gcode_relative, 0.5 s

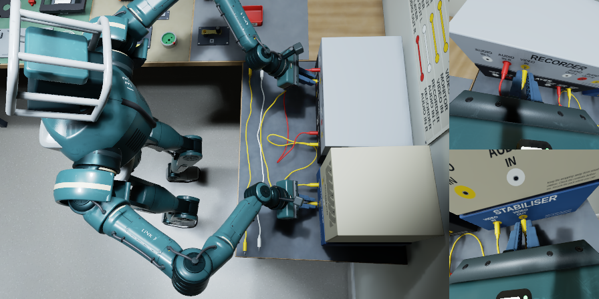R 613 -178 51, 76 2 -65, 2 -100 -1, 11. L 613 197 146, 77 -1 -64, -1 -100 0, 10. Base. Camera 482 -385 1239, -11 30 -95, 99 4 -10

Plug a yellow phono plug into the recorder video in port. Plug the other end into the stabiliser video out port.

T1 G91 G1 X17.8 Y0.9 Z-0.8 A0.2 B-2.3 C-0.1 S0.0
T2 G91 G1 X18.3 Y0.1 Z-0.2 A-0.4 B-2.6 C0.1 S0.2
M100 (base) -0.4 0.0 0.0
